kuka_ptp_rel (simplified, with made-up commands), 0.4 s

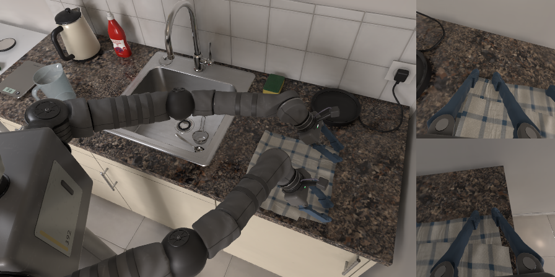R joints 88 -12 -112 39 -143 80 -115, 784 21 940, 63 -28 -72, -41 -91 0, 30. L joints 73 20 -61 40 -124 55 154, 875 210 953, 66 -29 -69, -40 -91 0, 34. Camera 481 -324 1824, -2 60 -80, 99 -8 -8

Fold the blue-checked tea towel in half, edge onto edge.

R: PTP_REL {A1 -2.27, A2 -3.08, A3 0.24, A4 -6.54, A5 0.61, A6 -2.10, A7 -1.81}
L: PTP_REL {A1 -1.18, A2 -1.53, A3 0.68, A4 -2.93, A5 1.05, A6 -2.16, A7 -1.73}
L: GRIP(29.8)
